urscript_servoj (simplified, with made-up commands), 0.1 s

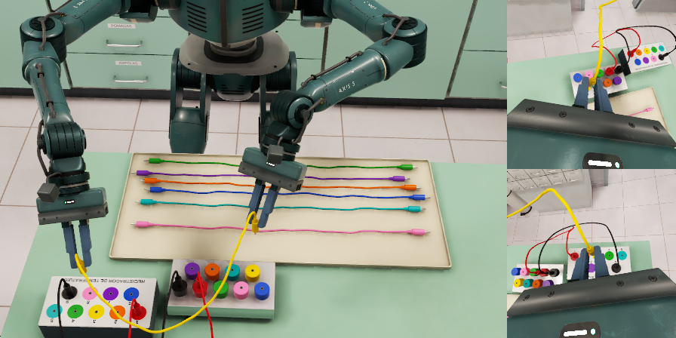R joints 98 26 -100 52 88 -48 19, 750 -206 197, 65 14 -74, 20 -98 -2, 11. L joints 101 31 -98 83 77 -53 36, 652 99 207, 61 -26 -75, -40 -92 0, 12. Torso joints 342. Base. Camera 1361 128 1114, -68 -3 -74, -5 100 0
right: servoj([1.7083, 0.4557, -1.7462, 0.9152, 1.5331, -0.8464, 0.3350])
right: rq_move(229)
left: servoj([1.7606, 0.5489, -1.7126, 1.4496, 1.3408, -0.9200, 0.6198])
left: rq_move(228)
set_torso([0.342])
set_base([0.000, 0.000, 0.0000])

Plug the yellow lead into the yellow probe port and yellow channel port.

right: rq_move(255)
left: rq_move(255)
set_base([0.000, 0.000, 0.0001])
